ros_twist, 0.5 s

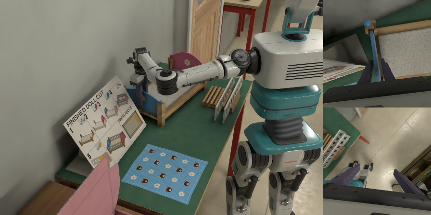R 344 -275 366, 0 0 -100, 0 -100 0, 128. L 303 612 108, 0 0 -100, 69 -73 0, 31. Base. Camera -1154 786 1103, 80 -15 -58, -18 -98 0

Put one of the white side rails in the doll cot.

right_twist: {linear: {x: 0.000, y: 0.000, z: 0.000}, angular: {x: 0.00, y: 0.00, z: 0.00}}
right_gripper: {position: 0.128}
left_twist: {linear: {x: 0.000, y: 0.001, z: 0.041}, angular: {x: 0.00, y: 0.00, z: 0.00}}
left_gripper: {position: 0.030}
cmd_vel: {linear: {x: 0.000, y: 0.000}, angular: {z: 0.000}}
